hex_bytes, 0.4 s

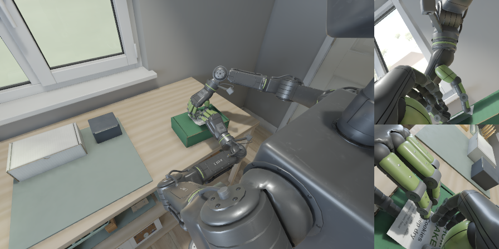R 72 556 669, -1 100 3, -86 0 -50, 36, tips 16 20 124, 21 71 125, 4 72 125, -12 73 122, -27 76 109. L 104 534 619, -46 43 78, 24 90 -36, 37, tips 16 -17 124, 20 -70 126, 4 -68 125, -13 -69 122, -28 -68 110. Base. Camera 1425, 1 68 73, 100 -2 0

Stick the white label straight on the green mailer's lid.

80A8017F98008008009D97EF8077FC80980F8038008008008008008008008008007B583D69380080080095B7FA7DE8108017FD7F38008008008057F17FB80D7CE7F4800800800
